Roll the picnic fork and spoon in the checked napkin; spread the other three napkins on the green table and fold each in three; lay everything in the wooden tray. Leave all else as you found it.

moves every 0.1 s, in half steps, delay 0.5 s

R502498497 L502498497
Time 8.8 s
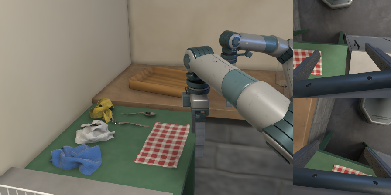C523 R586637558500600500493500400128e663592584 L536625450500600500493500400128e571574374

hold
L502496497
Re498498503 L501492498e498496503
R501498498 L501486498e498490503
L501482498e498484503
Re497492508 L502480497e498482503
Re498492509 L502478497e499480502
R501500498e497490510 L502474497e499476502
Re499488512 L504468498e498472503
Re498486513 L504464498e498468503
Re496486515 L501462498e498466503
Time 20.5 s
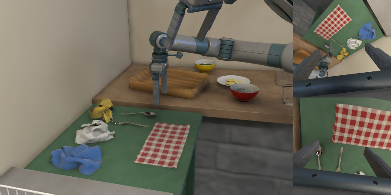C523 R513635564499600500471500404128e592587590 L528552478471588537422500438128e561505369

R507496450500496500500 L517498450 B509489493
R507496448500496500500 L519498449500496500500 B509489493
R507498448500496500500 L519498449e514500458 B510488492
R508498446500496500500 L521498448500496500500 B510488492
R508498443500496500500 L520500447 B511487492
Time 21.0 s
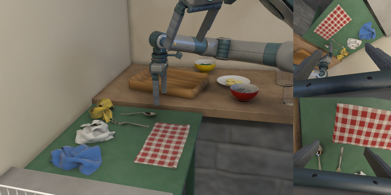C523 R513635565500600500471500404128e590587595 L528552478471588537422500438128e558505369

R508498443500496500500 L521498446500496500500 B511487492
R507496440500496500500 L522498441500496500500 B511486492
R507498440500496500500 L522498441498496499500 B511486492
R510496440500496500500 L523498440498496499500e516504452 B511486492
R510498440500496500500 L522498441498496499500e519504452 B511487491
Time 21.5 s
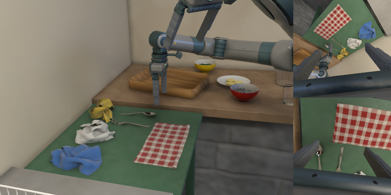C523 R513635565500600500471500404128e586589602 L528552478470588537421500438128e554505369

R509498439500496500500 L520500440500496500500 B511487491
R510498437500496500500 L523498440500496500500 B512486491
R508496436498496499500 L523498440500496500500 B512486492
R507498440498496499500 L522498441500494500500 B511486492
R507498440500494500500 L521498443 B511486491
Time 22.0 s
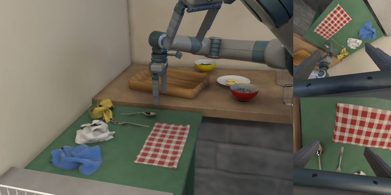C523 R513635565500600501471500404128e582589609 L528552478471588537421500438128e551505369

R510498440 L523498442500496500500e518510453 B511486491
R509498442500496500500 L522498444498496499500e519510454 B511487492
R508498443500496500500 L519500444498496499500e521510456 B510487492
R508498443500496500500 L519500444498496499500 B510488492
R508498446500496500500 L520498447500496500500 B510488492
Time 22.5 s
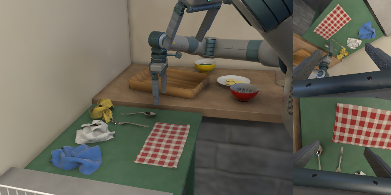C523 R513635565500600500471500404128e577590616 L528552478470588537422500438128e547507369

R509498449498496499500 L520498450500496500500 B510488493
R507498450 L519500452500496500500 B510488493
R506498452500496500500 L518498456 B509489493
R508498453500496500500 L518498456500496500500 B509490493
R507498455 L517498458 B508490494
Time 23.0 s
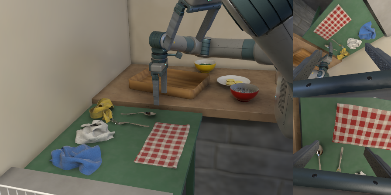C523 R513635565500600501471501404128e572591621 L528552478471588537421500438128e545510370

R507496458 L517500458e516512469 B508491495
R506498462499498502500 L515500464498498499500e516510472 B507491495
R507498465499496502500 L515498466 B507492495
R507500468 L513498470500498500500 B506493495
R506498472 L513498472500498500500 B505494496
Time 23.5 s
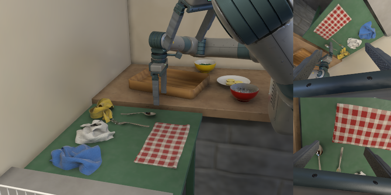C523 R513635565500600501471501404128e567592625 L528552478470588537422500438128e543513371

R505498474500498500500 L510500473 B505494496
R505498476 L511498476500498500500 B504495497
R504498481 L509498482 B504496497
R505498484500498500500 L508498486500498500500 B503496498
R504498485 L507498488 B502497498
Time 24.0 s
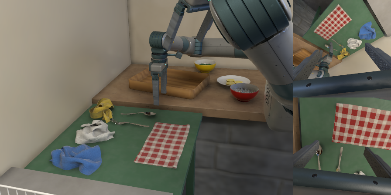C523 R513635564499600500471500404128e563592628 L528552478471588537421500438128e542515371

L506498492 B501498499
R504498495
hold
hold
L503500500
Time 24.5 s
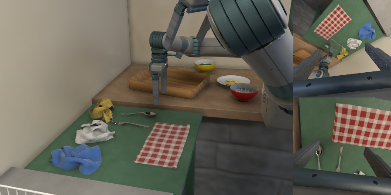C523 R513635564500600500471500404128e562592629 L528552477471588537421500438128e541517371

hold
hold
R503498500 L503498500
hold
hold
hold
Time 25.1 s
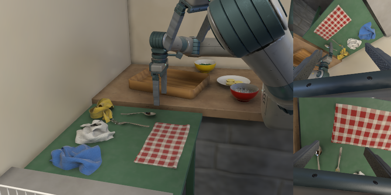C523 R513635564500600500471500404128e561592629 L528552477471588537421500438128e541518371

R471520508500500500460e496480499
R440542517500500500460e491462498
R414558525500500500460e482476487
R404562528499500502460e478498479
R404564528499500502465
R405564526
R411564525
R418564523
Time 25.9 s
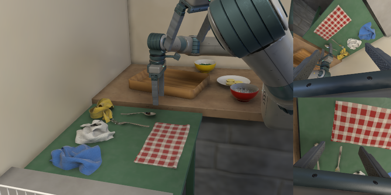C523 R507639565500600500471500404074e560588628 L528552477471588537422500438128e541518371

R433566519
R446566515
R462566511
R473562510
R484544505
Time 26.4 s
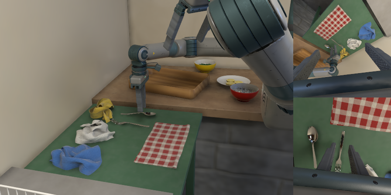C523 R489651570501600500471500404036e555591623 L528552477471588537422500438128e541518371

hold
hold
hold
hold
hold
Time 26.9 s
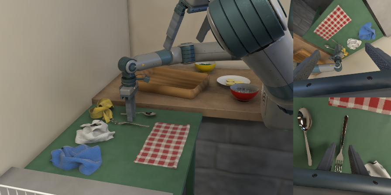C523 R477667573500600500471500404036e551598616 L528552477471588537422500438128e541518371

hold
R505498504
hold
hold
hold
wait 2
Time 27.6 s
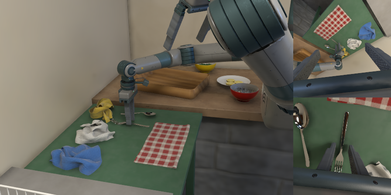C523 R476668573500600500471500404036e551599616 L528552477471588537421500438128e541518371

R502502501
R502504501
R503506500
R503506500
R503506500
R502504501
R502504501
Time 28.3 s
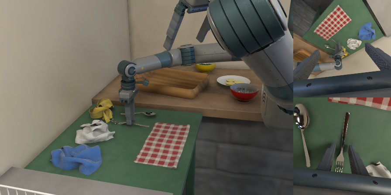C523 R476669574500600500471500404036e551599616 L528552477471588537421500438128e541518371

R502504501
R503506500
R503506500
R503506500
R502506501
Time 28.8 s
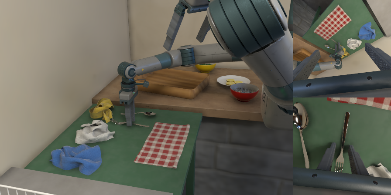C523 R476670574500600500471500404036e551600616 L528552477471588537421500438128e541518371

R502506501
R502506501
R503506500
R503506500
R503498500
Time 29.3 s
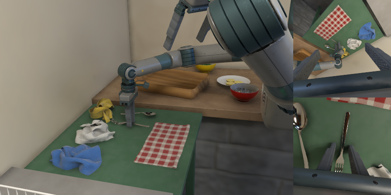C523 R477672574500600500471500404036e551600616 L528552477471588537421500438128e541518371

hold
hold
hold
hold
hold
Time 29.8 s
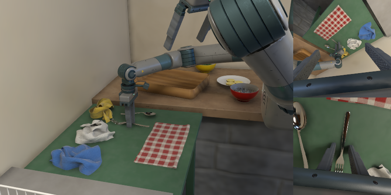C523 R476672574500600500471500404036e551601615 L528552477471588537421500438128e541518371

R503496500500500500464
R500494500
hold
hold
hold
hold
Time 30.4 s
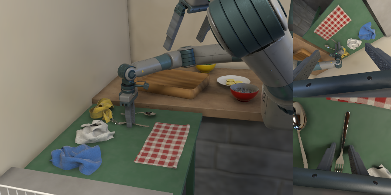C523 R476672574500600500471500404034e551601615 L528552477471588537421500438128e541518371

hold
hold
R503498500
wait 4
R506476499
R507456498
R513440492
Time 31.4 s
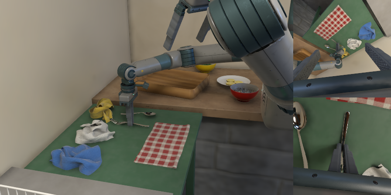C523 R476672573500600500471500404006e551601615 L528552477471588537421500438128e541518371

R524444488
R542456477
R558470466
R577480455
R587488448
R595494444
R597496445
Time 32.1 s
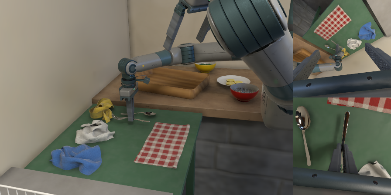C523 R479663572499600500471500404006e552596618 L528552477471588537421500438128e541518371

R597496445
R595496444
R591500446
R582502451
R566508462
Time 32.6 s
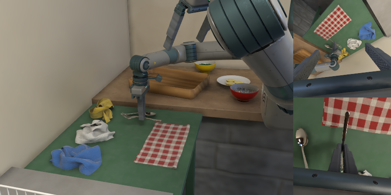C523 R495660562499600500471500404006e556597622 L528552477471588537421500438128e541518371

R549514472
R532522481
R522526487
R516528492
R515526494
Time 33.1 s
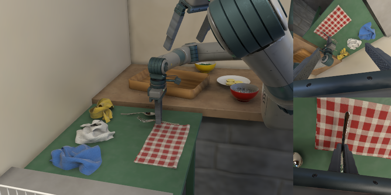C523 R512660552499600500471500404006e557599623 L528552477471588537421500438128e541518371

R511518496
hold
hold
hold
R503504500
